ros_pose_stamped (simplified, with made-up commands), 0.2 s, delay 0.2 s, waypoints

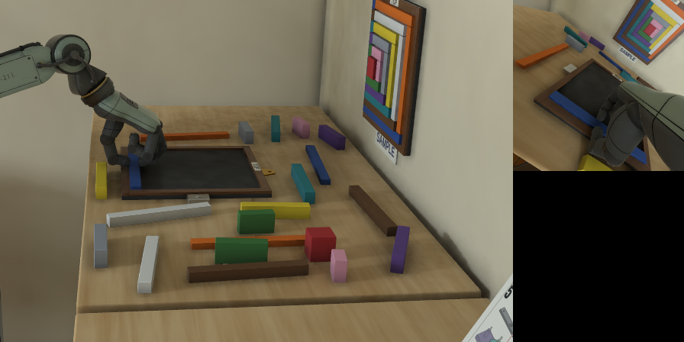R 189 260 5, -4 4 -100, 65 76 0, 7, tips 22 37 129, 24 70 131, 8 54 76, -14 51 68. Base. Camera 1295 -821 542, -57 75 -33, 79 61 5
pose: {position: {x: 0.1894, y: 0.2603, z: 0.0047}, orientation: {x: -0.348, y: -0.937, z: -0.010, w: 0.027}}
gripper: {position: 0.0065}
thumb: {thumb_x: 0.0221, thumb_y: 0.0367, thumb_z: 0.1289}
index: {index_x: 0.0241, index_y: 0.0705, index_z: 0.1310}
middle: {middle_x: 0.0081, middle_y: 0.0541, middle_z: 0.0755}
ring: {ring_x: -0.0136, ring_y: 0.0513, ring_z: 0.0676}
base: {forward: 0.0000, left: 0.0000, turn_left: 0.000}

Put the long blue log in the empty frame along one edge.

pose: {position: {x: 0.1940, y: 0.2682, z: 0.0191}, orientation: {x: -0.347, y: -0.937, z: -0.010, w: 0.026}}
gripper: {position: 0.0131}
thumb: {thumb_x: 0.0224, thumb_y: 0.0307, thumb_z: 0.1289}
index: {index_x: 0.0231, index_y: 0.0764, index_z: 0.1310}
middle: {middle_x: 0.0081, middle_y: 0.0534, middle_z: 0.0762}
ring: {ring_x: -0.0136, ring_y: 0.0510, ring_z: 0.0678}
base: {forward: 0.0004, left: 0.0000, turn_left: 0.000}
